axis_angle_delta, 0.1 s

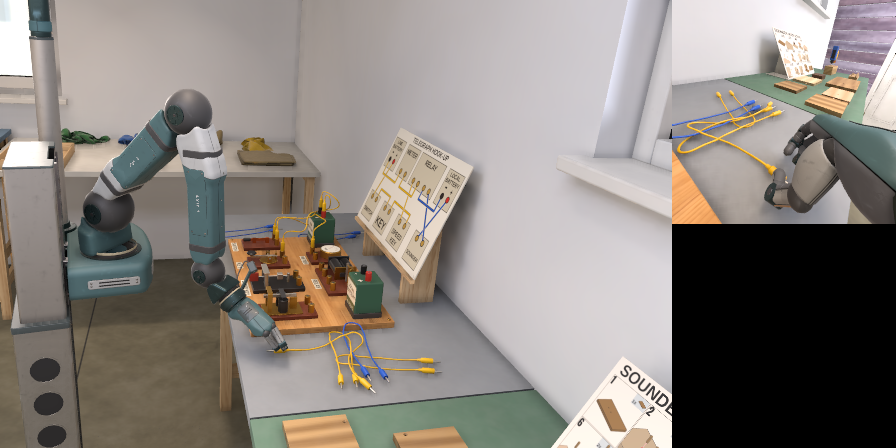R 401 -294 25, 57 6 -82, 14 -99 2, 14, tips 18 27 106, 17 68 108, 6 44 74. Base. Camera 0 -1443 755, 39 86 -33, 92 -39 7

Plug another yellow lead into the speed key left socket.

position: 0.5 0.2 -2.0; rotation: 0.04 -0.04 1.00 0.6; gripper: 1.4; thumb: 0.0 0.0 0.0; index: 0.0 0.0 0.0; middle: 0.0 0.0 0.1
base: 0.0 0.0 0.0
